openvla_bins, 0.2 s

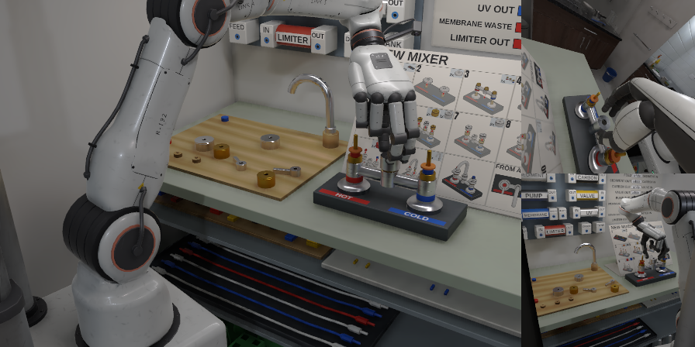R 247 -48 1121, 5 93 36, 15 35 -92, 44, tips 20 34 176, 35 98 178, 8 99 178, -14 60 83, -31 58 75. Base. Camera 587, -4 -90 -43

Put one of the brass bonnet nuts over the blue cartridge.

122 109 122 128 123 127 90 128 127 128 128 129 128 128 129 128 128 127 133 128 127 132 128 128 128
